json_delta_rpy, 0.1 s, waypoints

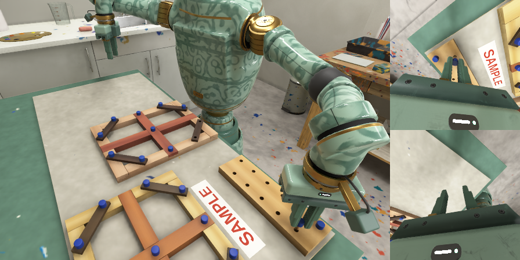R 387 -278 140, 0 -1 -100, -84 -55 0, 36. L 523 598 64, 0 1 -100, 57 -82 0, 13. Base. Camera 840 612 454, -59 -54 -60, -68 73 1

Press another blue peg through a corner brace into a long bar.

{"right": {"position": {"x": -0.9, "y": -0.1, "z": -0.5}, "rotation": {"roll": 0.3, "pitch": 0.4, "yaw": 0.6}}, "left": {"position": {"x": -0.4, "y": -14.1, "z": 20.0}, "rotation": {"roll": -0.7, "pitch": -0.3, "yaw": -0.6}, "grip": 0.00}, "base": {"forward": 0.4, "left": -0.3, "turn_left": 0.0}}
